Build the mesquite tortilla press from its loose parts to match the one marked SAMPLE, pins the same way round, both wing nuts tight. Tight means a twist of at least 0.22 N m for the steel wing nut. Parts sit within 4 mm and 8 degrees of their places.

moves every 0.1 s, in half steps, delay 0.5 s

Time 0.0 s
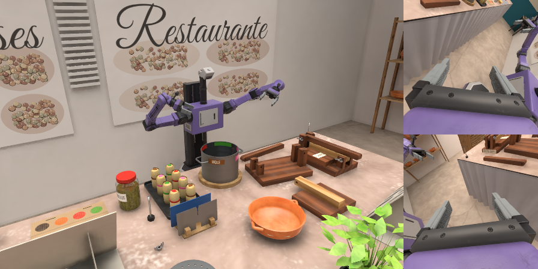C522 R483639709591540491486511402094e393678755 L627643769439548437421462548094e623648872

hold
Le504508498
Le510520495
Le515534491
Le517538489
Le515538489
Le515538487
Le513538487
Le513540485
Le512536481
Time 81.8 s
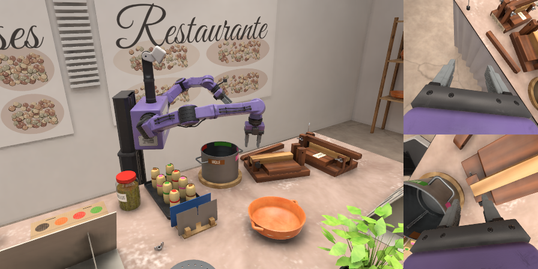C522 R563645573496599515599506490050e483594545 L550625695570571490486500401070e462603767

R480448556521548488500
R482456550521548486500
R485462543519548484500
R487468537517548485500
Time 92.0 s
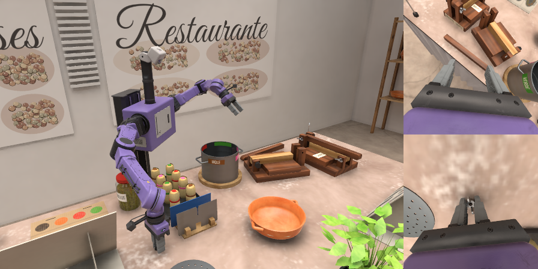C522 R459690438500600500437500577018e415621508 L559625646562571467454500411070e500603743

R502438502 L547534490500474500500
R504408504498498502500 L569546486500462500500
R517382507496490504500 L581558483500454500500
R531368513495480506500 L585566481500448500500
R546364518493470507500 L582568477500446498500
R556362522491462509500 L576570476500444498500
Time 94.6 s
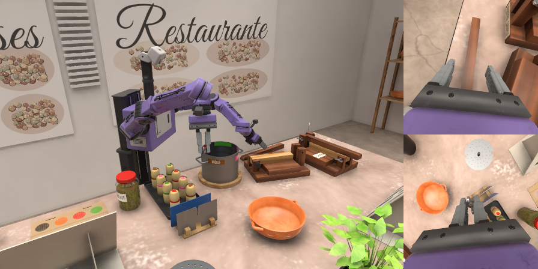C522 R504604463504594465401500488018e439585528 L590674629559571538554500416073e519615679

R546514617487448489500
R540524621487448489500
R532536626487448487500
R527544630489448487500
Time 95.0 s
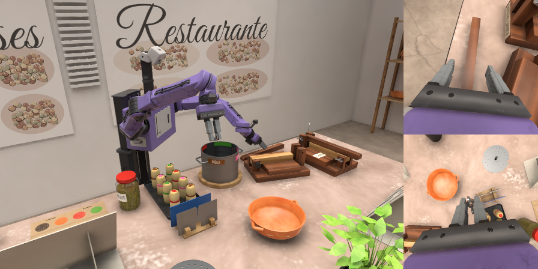C522 R515598479518589459409500459018e431580527 L590675629559571538554500416073e519615679

R521552635489448487500
R513558637491448487500
R505566638491450487500
R497570639493450487500
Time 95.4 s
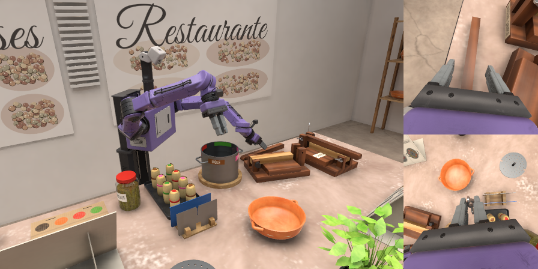C522 R522600494532585459421500439018e426581525 L590675629559571538553500415073e519615679

R491574635495452484500
R487574632497454486500
R486568618497458486500
R486558599497464490500
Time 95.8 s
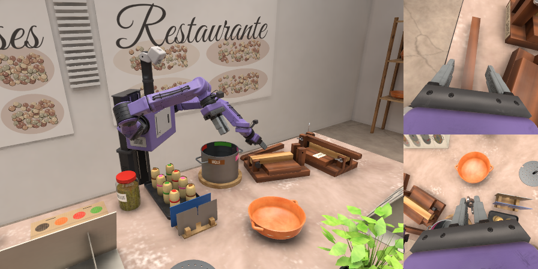C522 R526607513548580464440500420018e419585520 L590675629559571538553500415073e519615679

R490544575497474492500
R492532553500482494500
hold
hold
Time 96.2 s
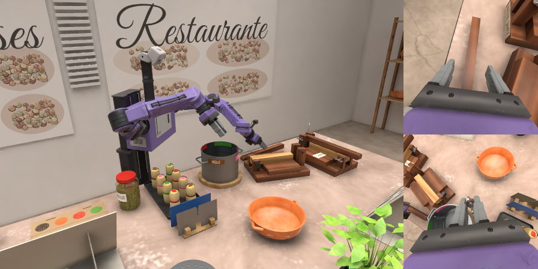C522 R525617534562574474462500408018e415591516 L590675629559571538553500415073e519615679

R498504506500498500500
hold
hold
R500500500
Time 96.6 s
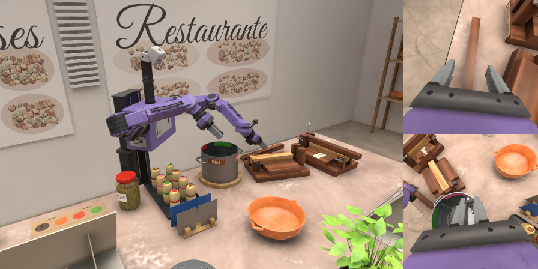C522 R523625547569571483477500403018e413594514 L590675629559571538553500415073e519615679

hold
hold
L500500500
L502502500
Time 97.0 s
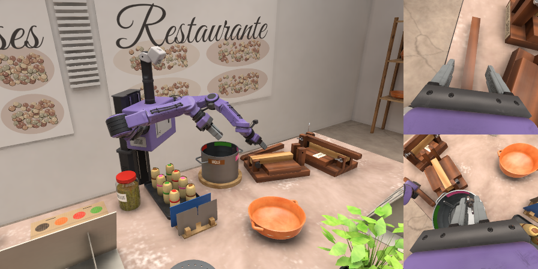C522 R523626549569570485479500402018e413595514 L590675629559571538553500415073e519615679

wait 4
L504510504
L507524507
L513540511
L517550513
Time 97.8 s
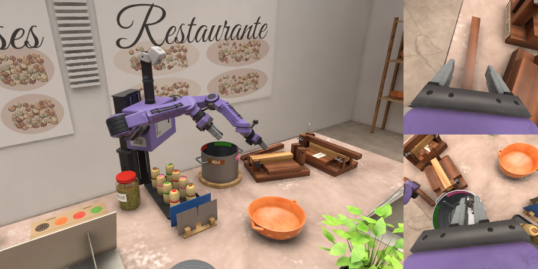C522 R523626549569570485479500402018e413595514 L591675629559571538553500416073e519615679

L517548511
L513540509498500498500
L508526505
hold
L502504502500500500500
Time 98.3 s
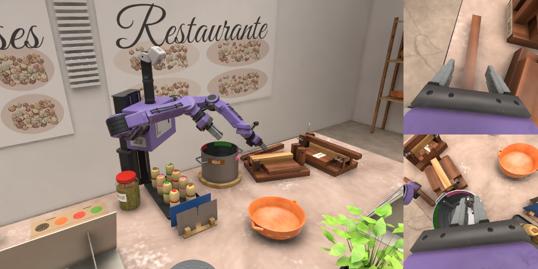C522 R523626549569570485479500402018e413595514 L592680630559571538554500416073e519618679

L500502502500500500460
L500500500500500500460
L498500500500500500460
L500500500500500500460
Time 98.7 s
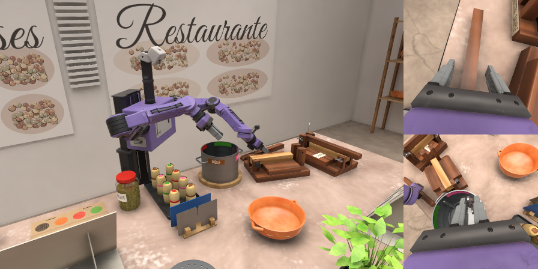C522 R523626549569570485479500402018e413595514 L594684631560571538554500416073e519621679

hold
hold
hold
hold
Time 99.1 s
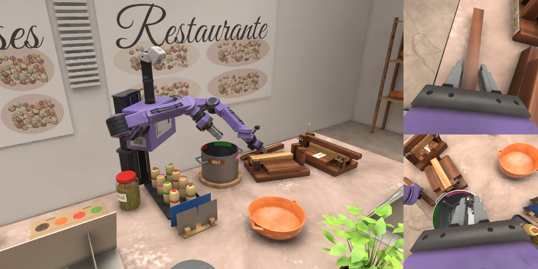C522 R523626549569570485479500402018e413595514 L594685631560571538554499416031e519621679

L500488500
L500472500
L500440502
L498412504500504500500
L495394518500514500500
L491392533500526500500
L486398549500538500500
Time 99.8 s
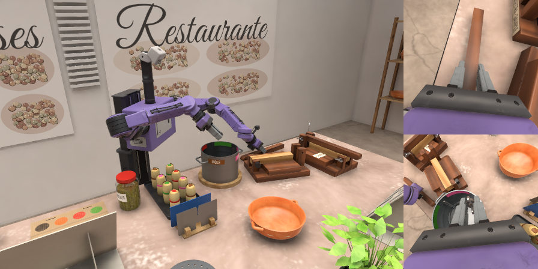C522 R523626549569570485479500402018e413595514 L594685631560571538554500416030e519621679

L481408558500544500500
L473416558500548500500
L464420555502550500500
L456420550502552500500
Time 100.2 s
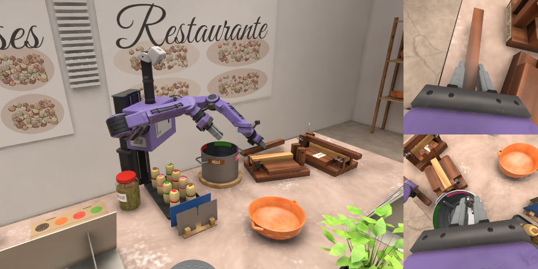C522 R523626549569570485479500402018e413595514 L594675631560571536552500414030e519615682

L448422546502552500500
L439422543500552500500e454496628
L431422540500552498500e448502623
L423422534500552498500
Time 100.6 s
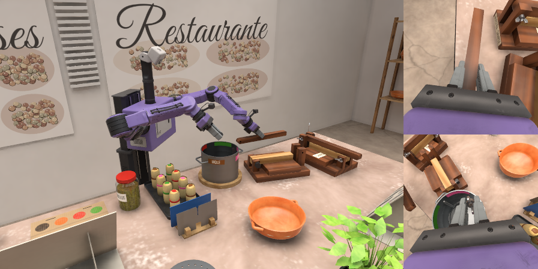C522 R523626549569570485479500402018e413595514 L592660639566571523533499406030e519605701

L416422531500552498500
L408422528500552500500
L406424524500550500500
L409432519500546500500
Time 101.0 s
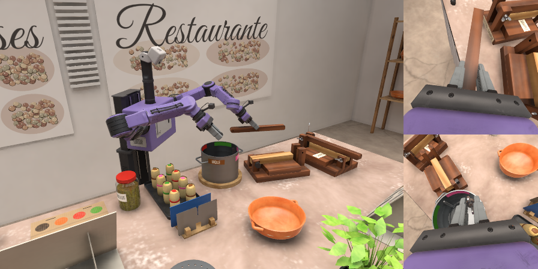C522 R523626549569570485479500402018e413595514 L585649646570571504506500400030e513601721

L419440515500538500500
L437454511500530500500
L454468508500522500500
L474482504
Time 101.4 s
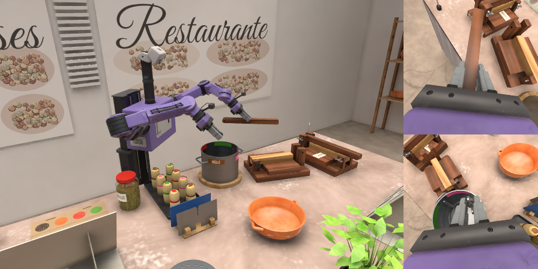C522 R523626549569570485479500402018e413595514 L571636652569571483476500403030e502603741

hold
L494494500
hold
hold
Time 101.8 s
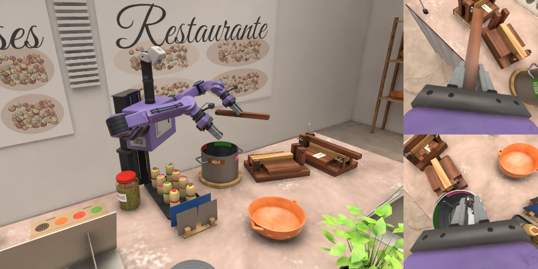C522 R523626549569570485479500402018e413595514 L559627654564571470457500410030e496605749

hold
hold
B499500505
L500498500500500498500 B497500515
